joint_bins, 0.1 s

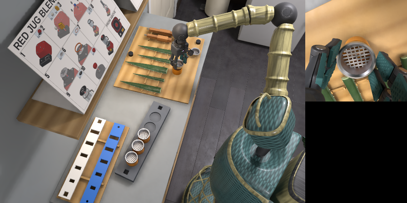R joints 151 46 34 112 -55 -76 59, 647 -303 959, -3 -1 -100, 31 95 -2, 56. Torso joints 434. Base. Camera 145 605 2223, 31 -41 -86, -80 -60 0

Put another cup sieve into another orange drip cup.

128 128 128 128 128 128 128 117 128 128 128 128
